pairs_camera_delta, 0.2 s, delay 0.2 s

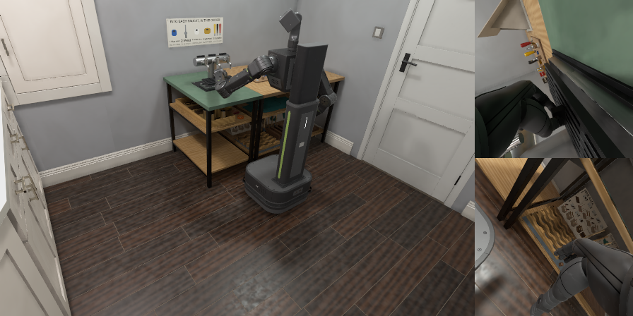R 487 -200 2358, 14 80 58, -69 -34 64, 81, tips 13 -10 103, 18 89 104, 3 90 105, -10 90 102, -24 88 86. L -139 -660 2257, -51 -7 86, -85 23 -48, 0, tips 13 -30 103, 14 -48 106, 5 -38 52, -9 -36 47, -18 -35 43. Base. Camera 1515, 5 -84 -55

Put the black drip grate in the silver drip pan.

R: position x=+0 y=+0 z=+0 thumb thumb_x=+0 thumb_y=+0 thumb_z=+0 index index_x=+0 index_y=+0 index_z=+0 middle middle_x=+0 middle_y=+0 middle_z=+0 ring ring_x=+0 ring_y=+0 ring_z=+0 little little_x=+0 little_y=+0 little_z=+0 | L: position x=-1 y=-2 z=+2 rotation rx=+0.1 ry=-0.1 rz=+0.0 thumb thumb_x=+4 thumb_y=-34 thumb_z=-20 index index_x=+9 index_y=+39 index_z=-28 middle middle_x=+0 middle_y=+1 middle_z=+1 ring ring_x=+0 ring_y=+0 ring_z=+0 little little_x=+0 little_y=+0 little_z=+0 | base forward=+0 left=+0 turn_left=+0.0
